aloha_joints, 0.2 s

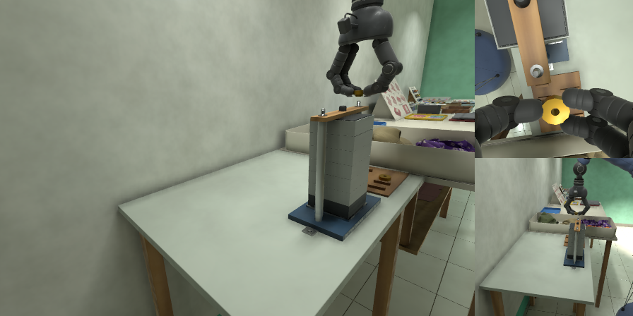R joints 134 55 -126 129 -76 19 -160, 584 -332 246, 0 0 -100, 76 -65 0, 17, tips 0 -22 159, 15 17 160, -15 18 160. Torso joints 658. Camera 657 305 286, 34 -90 -29, -94 -33 -6
[2.331, 0.953, -2.201, 2.252, -1.327, 0.331, -2.799, 0.11, 0.000, -0.022, 0.159, 0.015, 0.017, 0.160, -0.015, 0.018, 0.160, 0.658]

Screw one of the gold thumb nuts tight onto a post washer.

[2.348, 0.914, -2.190, 2.253, -1.310, 0.364, -2.753, 0.01, 0.000, -0.015, 0.156, 0.015, 0.012, 0.157, -0.015, 0.012, 0.157, 0.657]
